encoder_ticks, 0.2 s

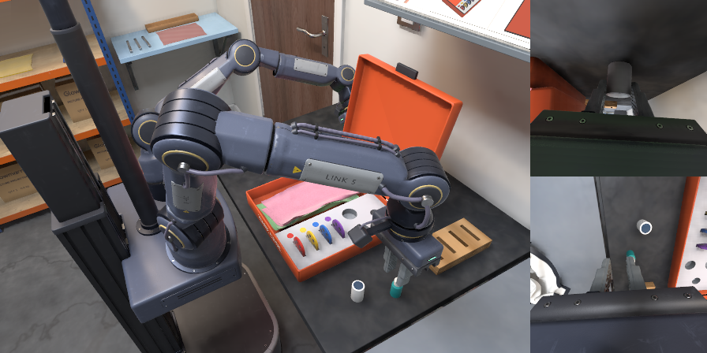R joints 62 10 29 88 -22 72 -29, 351 -508 150, 0 0 -100, 0 100 0, 23. L joints -7 69 10 47 17 60 -88, 647 -68 39, 0 -71 -71, 100 0 0, 34. Torso joints 422. Base. Camera 28 -776 725, 26 71 -65, 90 -43 -10
2751,2160,2376,3054,1795,2873,1718,23,1969,2833,2165,2587,2245,2733,1045,34,422,0,0,2048

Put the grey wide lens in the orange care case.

2751,2160,2376,3054,1795,2873,1718,23,1968,2831,2164,2586,2245,2736,1047,1,422,0,0,2048
